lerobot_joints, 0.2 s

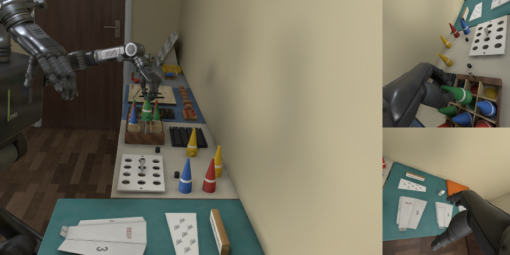R joints 143 63 -82 104 -86 108 -131, 400 -320 435, 0 0 -100, 99 -15 0, 96, tips 15 -12 123, 21 106 124, 4 106 125, -13 107 122, -28 104 102. L joints 139 97 -114 107 104 -69 -20, 413 446 189, 5 -3 -100, -86 50 -6, 11, tips 15 -33 124, 24 -60 125, 6 -58 126, -10 -43 56, -22 -42 51. Torso joints 212. Base. Camera 819 -1018 680, -12 92 -38, 98 17 10
{"right_j1.pos": 142.9, "right_j2.pos": 62.5, "right_j3.pos": -81.6, "right_j4.pos": 104.0, "right_j5.pos": -85.5, "right_j6.pos": 108.3, "right_j7.pos": -131.2, "right_grip.pos": 100, "right_thumb_x.pos": 15.0, "right_thumb_y.pos": -12.0, "right_thumb_z.pos": 123.1, "right_index_x.pos": 21.1, "right_index_y.pos": 105.6, "right_index_z.pos": 124.2, "right_middle_x.pos": 4.0, "right_middle_y.pos": 106.3, "right_middle_z.pos": 125.3, "right_ring_x.pos": -12.5, "right_ring_y.pos": 106.7, "right_ring_z.pos": 121.6, "right_little_x.pos": -28.1, "right_little_y.pos": 104.4, "right_little_z.pos": 102.2, "left_j1.pos": 138.6, "left_j2.pos": 97.1, "left_j3.pos": -114.1, "left_j4.pos": 106.8, "left_j5.pos": 103.6, "left_j6.pos": -69.5, "left_j7.pos": -19.7, "left_grip.pos": 12, "left_thumb_x.pos": 15.2, "left_thumb_y.pos": -32.7, "left_thumb_z.pos": 124.5, "left_index_x.pos": 23.5, "left_index_y.pos": -59.7, "left_index_z.pos": 125.1, "left_middle_x.pos": 5.7, "left_middle_y.pos": -58.1, "left_middle_z.pos": 125.7, "left_ring_x.pos": -10.0, "left_ring_y.pos": -42.7, "left_ring_z.pos": 55.7, "left_little_x.pos": -21.8, "left_little_y.pos": -41.6, "left_little_z.pos": 51.0, "t1.pos": 212.0, "forward.pos": 0.0, "left.pos": 0.0, "turn_left.pos": 0.0}

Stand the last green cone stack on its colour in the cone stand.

{"right_j1.pos": 142.9, "right_j2.pos": 62.5, "right_j3.pos": -81.6, "right_j4.pos": 104.0, "right_j5.pos": -85.6, "right_j6.pos": 108.3, "right_j7.pos": -131.2, "right_grip.pos": 100, "right_thumb_x.pos": 14.9, "right_thumb_y.pos": -12.0, "right_thumb_z.pos": 123.1, "right_index_x.pos": 21.1, "right_index_y.pos": 105.6, "right_index_z.pos": 124.3, "right_middle_x.pos": 3.9, "right_middle_y.pos": 106.3, "right_middle_z.pos": 125.3, "right_ring_x.pos": -12.6, "right_ring_y.pos": 106.7, "right_ring_z.pos": 121.6, "right_little_x.pos": -28.2, "right_little_y.pos": 104.3, "right_little_z.pos": 102.2, "left_j1.pos": 137.5, "left_j2.pos": 99.4, "left_j3.pos": -114.0, "left_j4.pos": 107.4, "left_j5.pos": 103.2, "left_j6.pos": -69.7, "left_j7.pos": -21.6, "left_grip.pos": 0, "left_thumb_x.pos": 15.6, "left_thumb_y.pos": -43.6, "left_thumb_z.pos": 121.4, "left_index_x.pos": 22.5, "left_index_y.pos": -54.4, "left_index_z.pos": 123.3, "left_middle_x.pos": 6.2, "left_middle_y.pos": -52.8, "left_middle_z.pos": 123.5, "left_ring_x.pos": -10.1, "left_ring_y.pos": -43.0, "left_ring_z.pos": 55.3, "left_little_x.pos": -21.1, "left_little_y.pos": -40.8, "left_little_z.pos": 51.8, "t1.pos": 212.0, "forward.pos": 0.0, "left.pos": 0.1, "turn_left.pos": 0.0}
